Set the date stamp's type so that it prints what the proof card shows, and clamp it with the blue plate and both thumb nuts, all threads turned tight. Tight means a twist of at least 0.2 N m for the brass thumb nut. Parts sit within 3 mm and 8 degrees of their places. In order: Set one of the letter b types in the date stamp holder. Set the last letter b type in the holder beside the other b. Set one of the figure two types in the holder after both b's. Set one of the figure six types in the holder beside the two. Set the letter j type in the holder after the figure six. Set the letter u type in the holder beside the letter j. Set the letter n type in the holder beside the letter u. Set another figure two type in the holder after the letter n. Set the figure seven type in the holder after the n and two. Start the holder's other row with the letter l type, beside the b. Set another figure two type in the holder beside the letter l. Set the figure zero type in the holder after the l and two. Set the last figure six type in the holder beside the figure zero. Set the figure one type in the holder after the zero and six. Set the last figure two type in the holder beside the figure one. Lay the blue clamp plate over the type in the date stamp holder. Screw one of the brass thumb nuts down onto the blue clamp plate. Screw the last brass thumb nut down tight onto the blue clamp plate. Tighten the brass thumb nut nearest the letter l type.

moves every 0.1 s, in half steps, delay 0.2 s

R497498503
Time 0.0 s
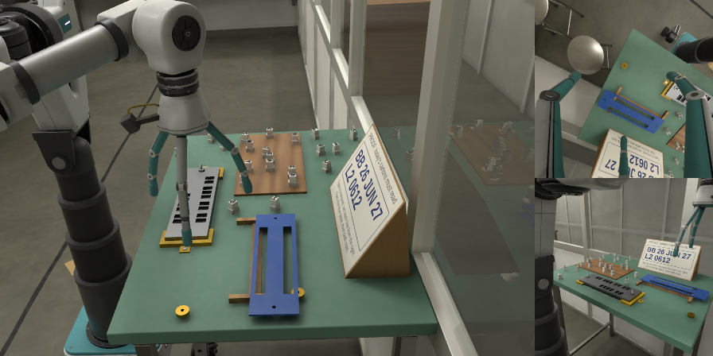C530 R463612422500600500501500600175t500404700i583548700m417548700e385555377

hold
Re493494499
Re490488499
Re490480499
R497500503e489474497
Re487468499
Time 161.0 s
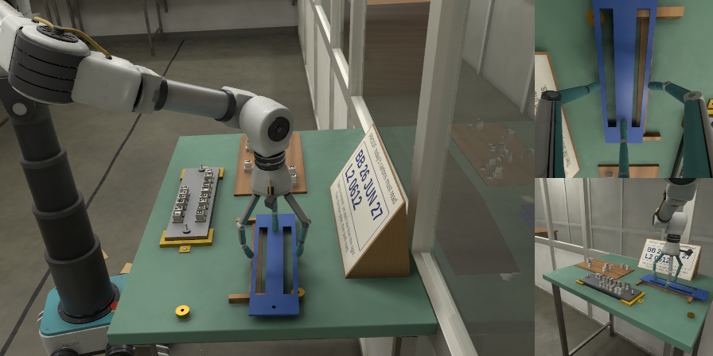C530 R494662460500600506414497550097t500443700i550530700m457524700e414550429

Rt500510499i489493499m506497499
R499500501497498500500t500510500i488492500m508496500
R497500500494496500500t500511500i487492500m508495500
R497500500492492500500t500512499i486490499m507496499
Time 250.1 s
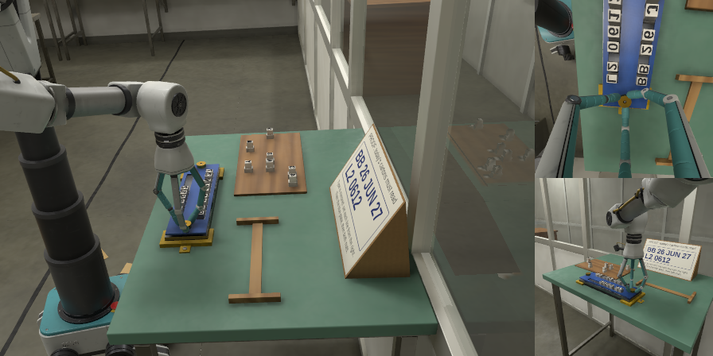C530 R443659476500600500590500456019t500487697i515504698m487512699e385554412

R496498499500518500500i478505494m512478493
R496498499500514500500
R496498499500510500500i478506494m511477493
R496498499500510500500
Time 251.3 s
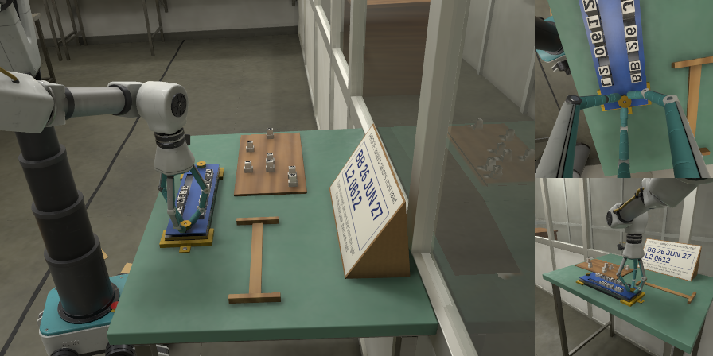C530 R443659476500600500578500437019t500487697i515505698m484509699e385554412

R496498499500508500500
R496498499500510500500
R496498499500510500500
R496498499500508500500
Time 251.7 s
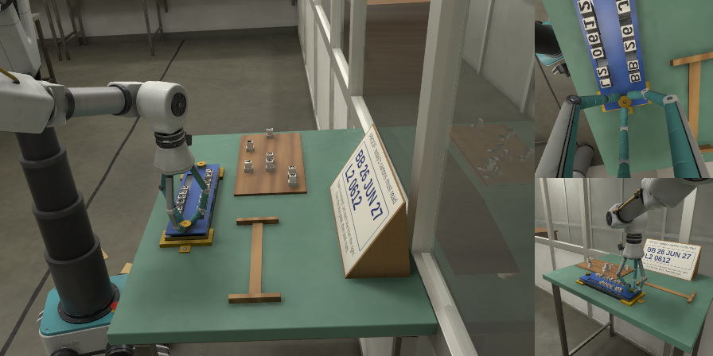C530 R443659476501600500575500434019t500486697i515505698m484509699e385554412

R496498499499508501500
R496498499499508501500
R496498499500510500500
R496498499500510500500
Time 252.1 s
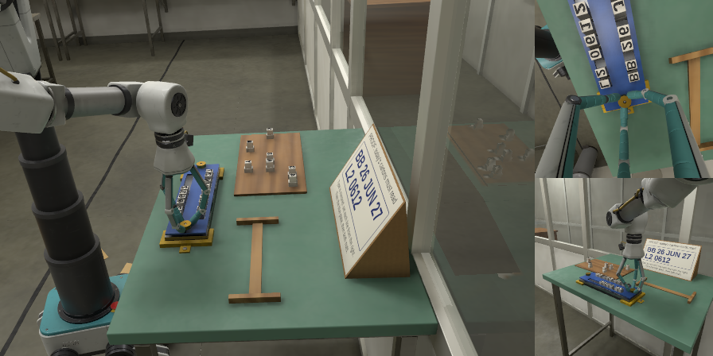C530 R443659476500600500572500431019t500486697i515505698m485509699e385554412

R496498499500508500500
R496498499500508500500
R496498499500508500500
R496498499500510500500
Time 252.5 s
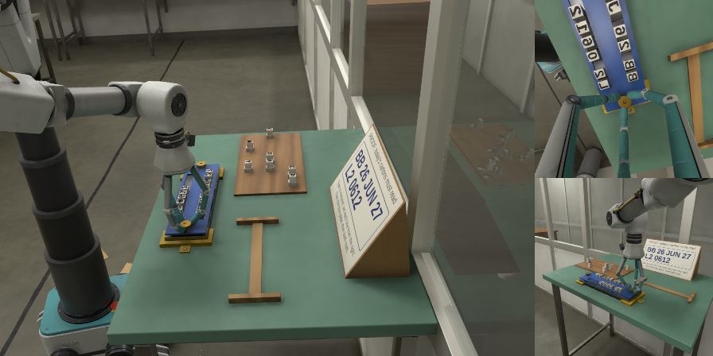C530 R443659476500600500569500428019t500486697i515505698m485509699e385554412

R496498499499514501500
R496498499499518501500
R496498499499518499500
R497498497499514499500t501508497i477504493m516485492
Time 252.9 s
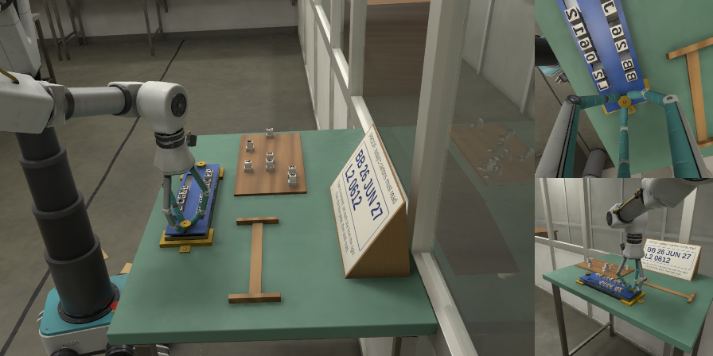C530 R443659476500600500565500424019t500486697i515505698m485509699e385554412

R498498493499510499500i477499492m508507499
R497498492499508501500t501504499i478499493m511509499
R498498490499508501500i481499494
R497498489497510500500t500505498m513506497
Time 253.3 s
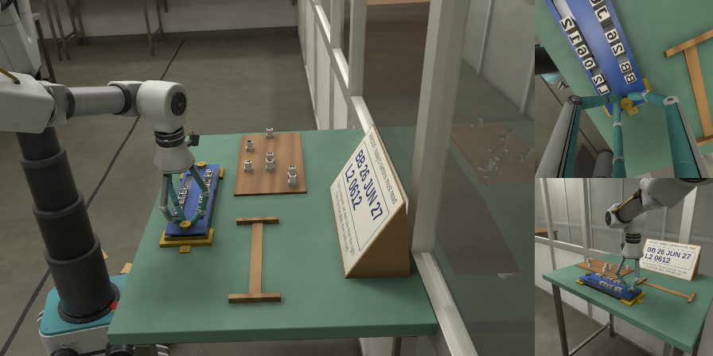C530 R443659477501600501558500419013t500490696i513508698m491490693e385554412

R498498490499514499500m513505497
R498498490499518499500i481497494m511508499
R498498490497520500500
R497498489497522500500i480500493m512505497
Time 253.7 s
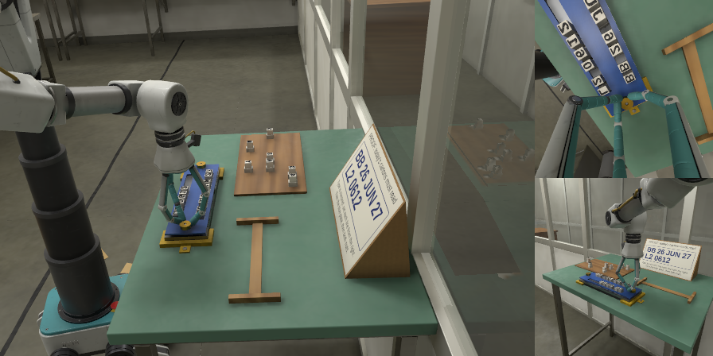C530 R443658477500600501554500416012t500491696i513507698m491491693e385554412

R498498490497522500500m513504497
R498498490499524499500i480499493m510507498
R497498489497524500500e504488498
R497498489499524501500e503486497
